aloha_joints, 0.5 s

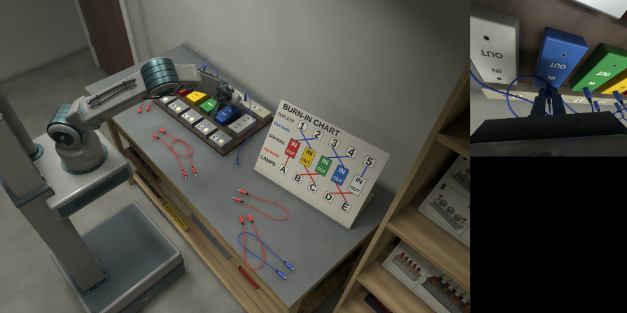R joints 46 56 42 98 -44 11 -8, 691 -104 75, 53 22 -82, -38 92 0, 11. Torso joints 540. Base. Camera -137 -1042 1164, 44 49 -75, 74 -67 -1
[0.801, 0.974, 0.735, 1.716, -0.764, 0.199, -0.134, 0.10, 0.540, 0.000, 0.000, 0.000]

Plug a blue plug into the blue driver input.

[0.834, 0.990, 0.768, 1.708, -0.824, 0.215, -0.104, 0.00, 0.540, 0.000, 0.000, 0.000]
